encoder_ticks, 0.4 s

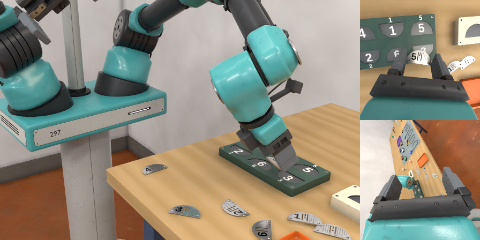R joints -6 2 119 69 -14 140, 552 -285 346, 89 1 -45, -31 -72 -63, 94. L joints -17 65 58 125 -72 110, 753 45 67, 19 50 -84, 94 -35 0, 57. Camera 1185 -572 428, -71 60 -37, 64 77 1
1984,2073,3401,2835,1885,3641,94,1854,2787,2708,3468,1223,3298,57

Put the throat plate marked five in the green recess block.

1985,2073,3401,2835,1886,3641,94,1879,2831,2591,3515,1129,3342,46
